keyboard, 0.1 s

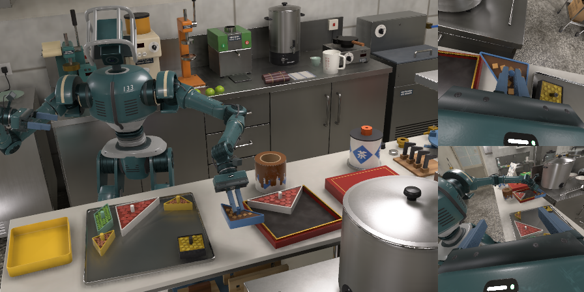R -639 623 1585, 97 24 9, 11 -10 -99, 110. L 13 872 1350, 21 67 -71, -96 0 -28, 13. Base. Camera 1008, -2 43 90, 100 6 0

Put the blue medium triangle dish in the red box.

L> d22 w4 q1 x13
